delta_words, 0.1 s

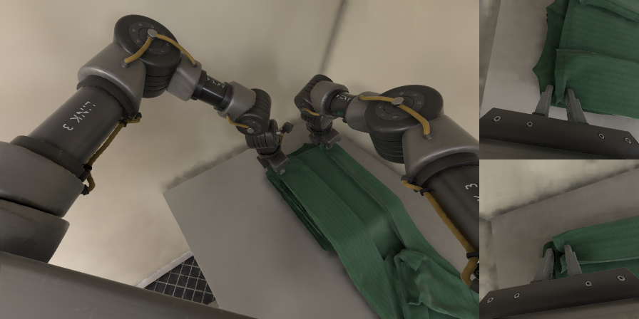R 320 555 544, 45 86 26, 50 0 -87, 22. L 131 556 433, 35 91 20, 50 0 -87, 26. Base. Head 12 50. Camera 634, 0 77 64, 100 0 0

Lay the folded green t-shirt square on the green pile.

R left 1 up 11 away 2 tipaway 0 open 3 L left 2 up 15 away 3 tipaway 0 open 2 B500500500
